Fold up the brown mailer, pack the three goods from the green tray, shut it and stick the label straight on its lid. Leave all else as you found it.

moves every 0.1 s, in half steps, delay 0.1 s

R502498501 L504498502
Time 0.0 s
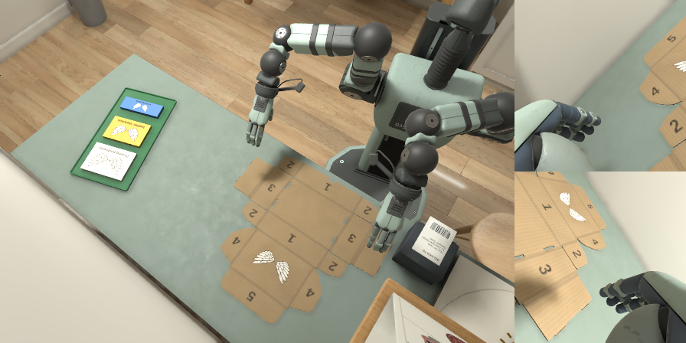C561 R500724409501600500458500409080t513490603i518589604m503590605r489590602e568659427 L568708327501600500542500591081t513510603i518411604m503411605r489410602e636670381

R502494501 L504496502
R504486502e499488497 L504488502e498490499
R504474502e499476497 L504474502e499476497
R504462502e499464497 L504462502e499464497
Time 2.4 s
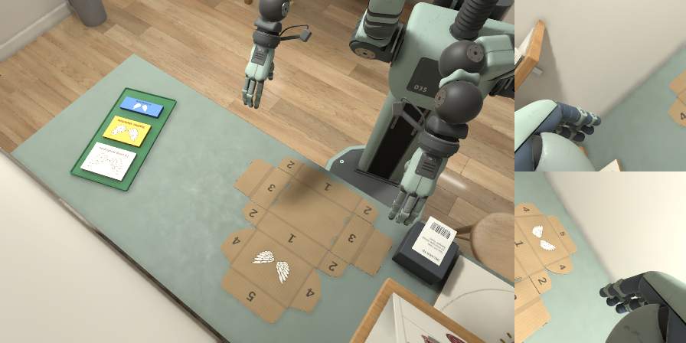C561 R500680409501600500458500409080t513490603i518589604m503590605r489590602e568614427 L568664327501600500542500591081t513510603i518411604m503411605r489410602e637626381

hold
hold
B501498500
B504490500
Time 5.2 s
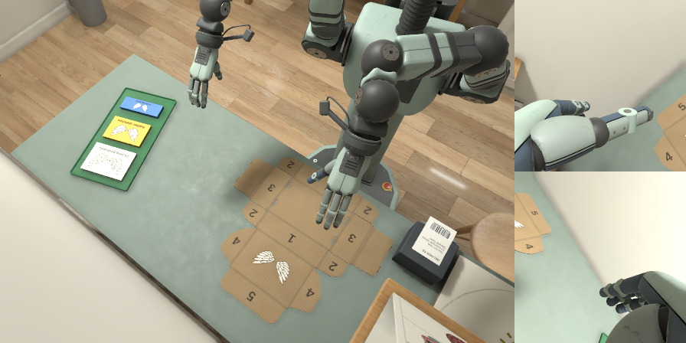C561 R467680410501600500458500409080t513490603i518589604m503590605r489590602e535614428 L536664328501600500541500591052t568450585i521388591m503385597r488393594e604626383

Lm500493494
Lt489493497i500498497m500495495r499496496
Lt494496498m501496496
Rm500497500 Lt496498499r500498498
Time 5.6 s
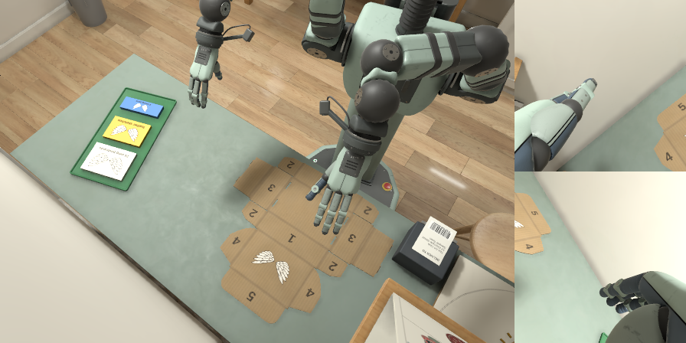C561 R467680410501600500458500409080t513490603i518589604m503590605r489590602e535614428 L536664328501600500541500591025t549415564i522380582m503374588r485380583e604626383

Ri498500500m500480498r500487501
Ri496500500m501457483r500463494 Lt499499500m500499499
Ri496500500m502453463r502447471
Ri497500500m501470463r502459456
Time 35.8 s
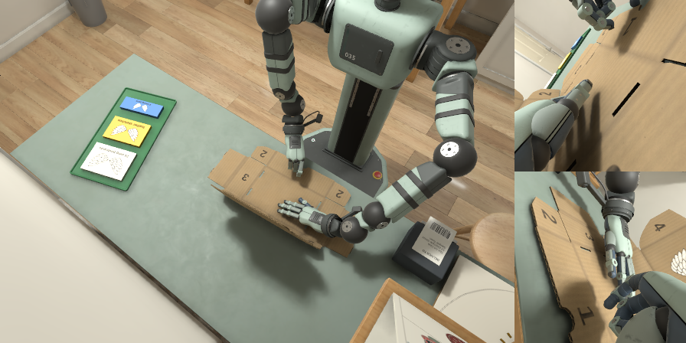C561 R526753393501597477501477403034t514507592i513569591m505537563r492534555e508646437 L530764353477597512581525448024t546413562i522381583m503371586r485379583e612687361

R487472480 Li503506505m503525518
R486472478 Li503506504
R484474474504500502500t494507496 Lm504524518
R484476470508498502500 Lr501500501
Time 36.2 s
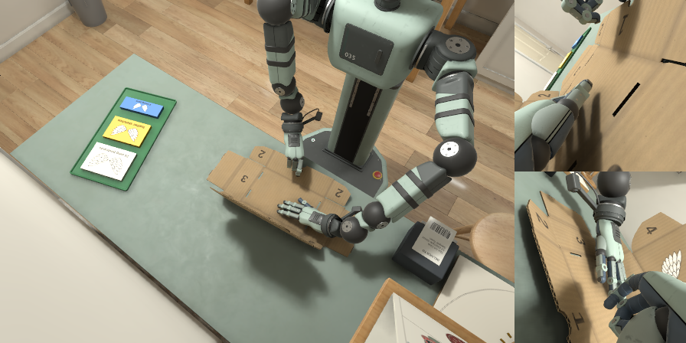C561 R525749392501597478501478403033t513507592i513569591m505537563r492534555e509641440 L530764353478597512582525448024t546413562i521380582m502371586r485379583e612687361

R486482473513498500500t499502498 Li504507505m505525519
R487482480515500501500t504496501 Lr501501501
R486482479515500501500t505495502
R483486476515500501500 Lm505526520r501501501
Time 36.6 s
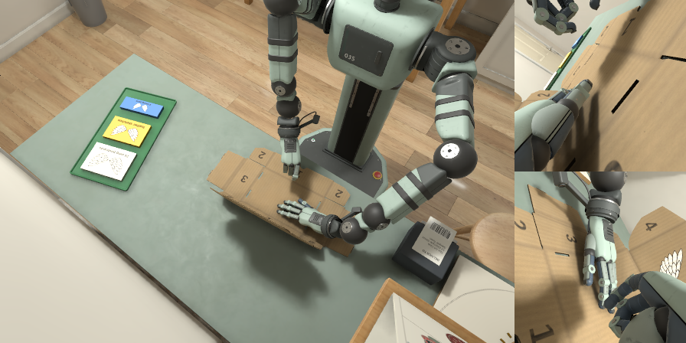C561 R521745386500599487502487401029t510512590i513569591m505537563r492534555e513636442 L530764352477597512582525448024t546413562i523381581m503371585r485378582e612687361

R483492471515500501500
R481498471515500501500 Li502506506r501500500
R481502471515500501500 Li502506507
R481506471515500501500 Li502506506
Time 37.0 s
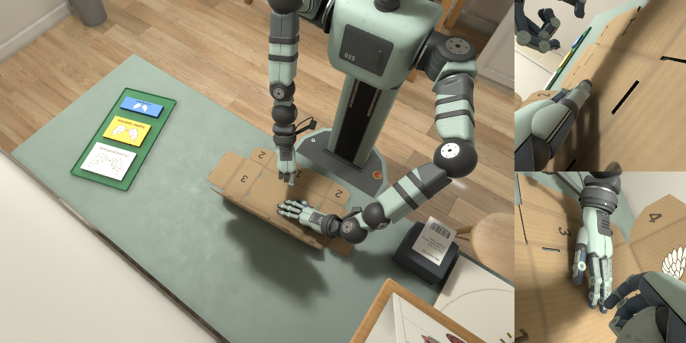C561 R517743380500600498502498400031t512509591i513569591m505537563r492534555e515635442 L530764352477597512582525448024t546413562i523380581m503371585r485378582e612687361

R483510471515500501500 Li501507507r500501500
R484514474515500501500 Lm506527520r500501500
R485518477513500502500 Li501506507r500501499
R487520480511500501500 Lr500501499
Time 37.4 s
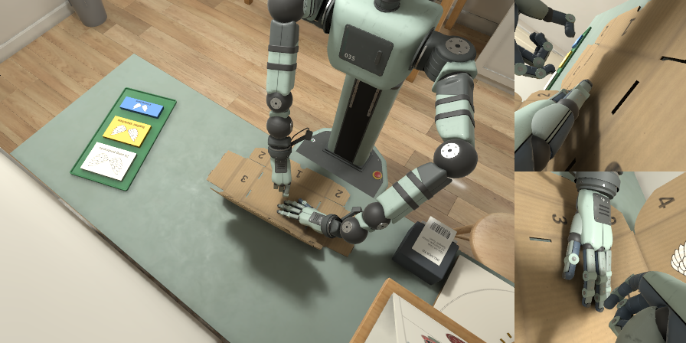C561 R514746374500600510502510401031t512509591i513569591m505537563r492534555e515639438 L530764352477597512582525448025t546413562i523380581m503371585r485378582e612686361

R489518486511500501500 Lr500500498
R490514488509500500500 Lr500499497
R495510493 Li501506507r500499496
Lm506527521
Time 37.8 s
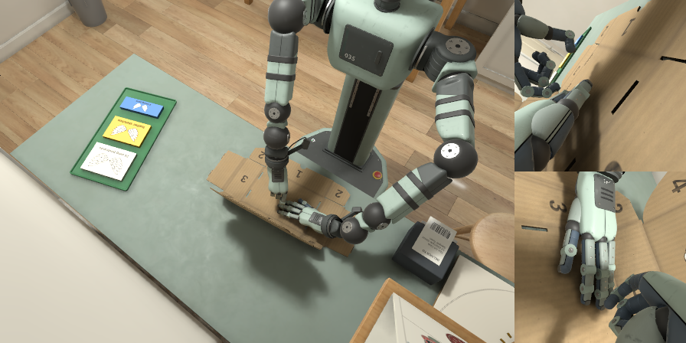C561 R511749371500599517502517401031t512509591i513569591m505537563r492534555e515644435 L530764352477597512582525448025t546413562i523380581m503371585r485378582e612686361

Lr500498495
Lm507528521r500500501
R503498508497500501500 Li501508508m507528521r500499501
R520486537479498498500 Lr500501502
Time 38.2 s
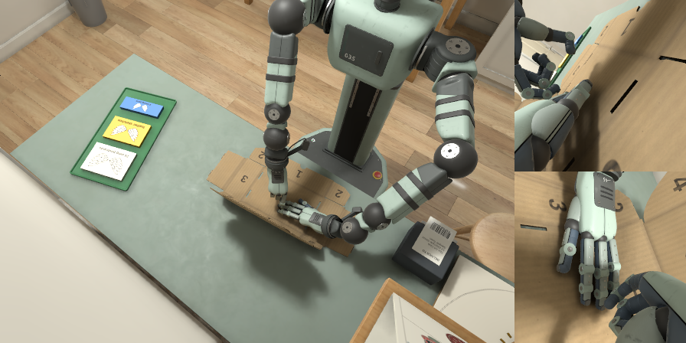C561 R511749371499599517502517401031t512509591i513569591m505537563r492534555e515645435 L530764352478597512582525448026t546413562i523379581m503370584r485376578e612687361

R538476568457496497500 Li500508508r500502503
R550478589446496496500 Li500507507m507529521
R556492595449496495500 Li500506506
R547520581466498497500 Lm507529521
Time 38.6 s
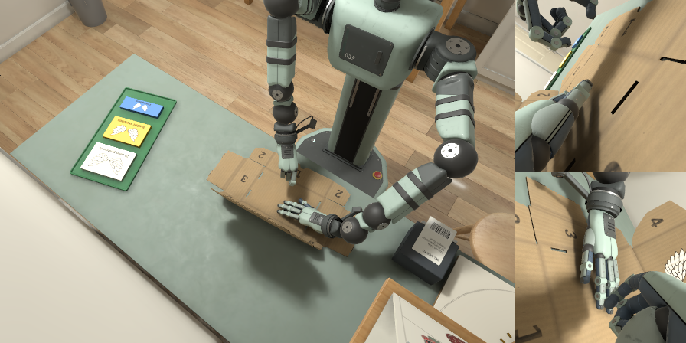C561 R521745385501599486505486401031t512509591i513569591m505537563r492534555e513637441 L530764352478597512582525448025t546413562i523380582m503371585r485378581e612687361

R532550561 Lr500500499
R518554531 Lr500501500
R505540507
R497522496
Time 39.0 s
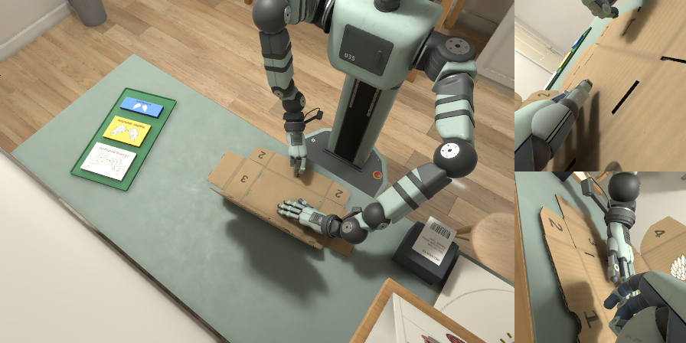C561 R527754395501597476505476403031t513509591i513569591m505537563r492534555e506646438 L530764352477597512582526448025t546413562i523380582m503371585r485378581e612687361

R493508492 Lr500499500
R492502489 Lm508529521
R491502487 Lr500501501
R493502488 Lm508530521
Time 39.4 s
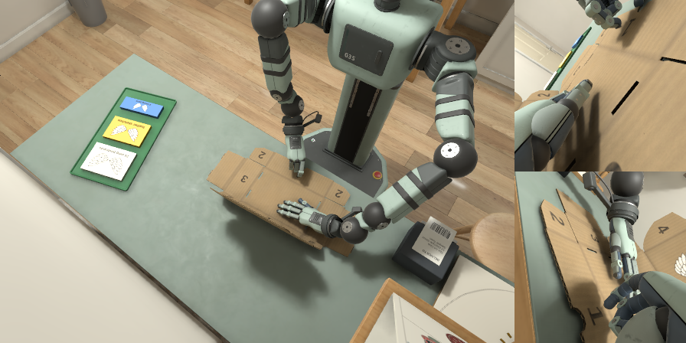C561 R526755393501597476505476403031t513509591i513569591m505537563r492534555e505648437 L530764352477597512582525448025t546413562i523380582m503371585r485377581e612687361

R492502489 Lr500500499
R494502490 Lr500500501
hold
Rt497501499
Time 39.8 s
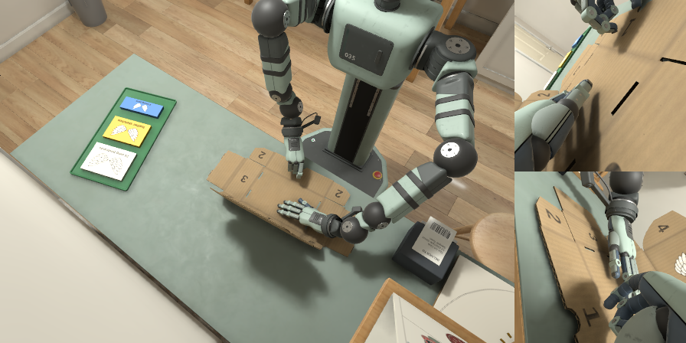C561 R525755392501597477505477403032t515508591i513569591m505537563r492534555e505648437 L530764352478597512582525448025t546413562i523380582m503371585r485377581e612687361

Lr500501500
Rt496502499
R495502493
R493500492t496502499 Li500505505
R493498492495500502500t496502499 Lm509529520
